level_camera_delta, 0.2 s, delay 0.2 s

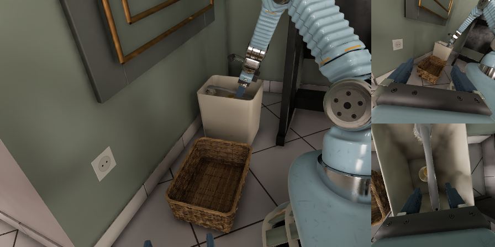R 179 567 1032, -19 91 37, 45 -26 86, 60. L -64 412 232, 0 13 99, 100 -6 1, 94. Camera 837, -7 57 82, 99 13 0

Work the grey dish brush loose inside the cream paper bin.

R494530512500500500500 L500500500500500500500
